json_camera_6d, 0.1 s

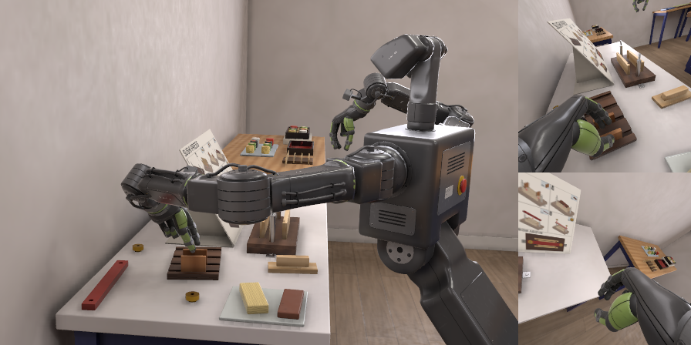R 265 -86 1857, -5 98 19, -63 -17 76, 22, tips 15 28 124, 24 65 126, 7 65 125, -10 40 66, -22 39 60. L -156 167 1348, 41 89 20, 2 21 -98, 17, tips 15 -31 124, 24 -63 125, 6 -63 125, -10 -40 66, -21 -39 60. Base. Camera 528, 2 -98 -21
{"right": {"position": [0.265, -0.086, 1.857], "rotation": [-0.776, 0.082, -0.626, -0.630, -0.175, 0.757], "gripper": 0.022, "thumb": [0.015, 0.028, 0.124], "index": [0.024, 0.065, 0.126], "middle": [0.007, 0.065, 0.125], "ring": [-0.010, 0.040, 0.066], "little": [-0.022, 0.039, 0.060]}, "left": {"position": [-0.156, 0.167, 1.348], "rotation": [0.914, -0.401, -0.064, 0.025, 0.213, -0.977], "gripper": 0.017, "thumb": [0.015, -0.031, 0.124], "index": [0.024, -0.063, 0.125], "middle": [0.006, -0.063, 0.125], "ring": [-0.010, -0.040, 0.066], "little": [-0.021, -0.039, 0.060]}, "base": [0.000, 0.000, 0.000]}

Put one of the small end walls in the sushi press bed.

{"right": {"position": [0.265, -0.086, 1.857], "rotation": [-0.775, 0.082, -0.626, -0.630, -0.175, 0.757], "gripper": 0.022, "thumb": [0.015, 0.028, 0.124], "index": [0.024, 0.065, 0.126], "middle": [0.007, 0.066, 0.125], "ring": [-0.010, 0.040, 0.066], "little": [-0.021, 0.039, 0.060]}, "left": {"position": [-0.156, 0.168, 1.349], "rotation": [0.915, -0.398, -0.062, 0.026, 0.210, -0.977], "gripper": 0.017, "thumb": [0.015, -0.030, 0.124], "index": [0.023, -0.063, 0.125], "middle": [0.006, -0.064, 0.125], "ring": [-0.010, -0.040, 0.066], "little": [-0.021, -0.039, 0.060]}, "base": [0.000, 0.000, 0.000]}
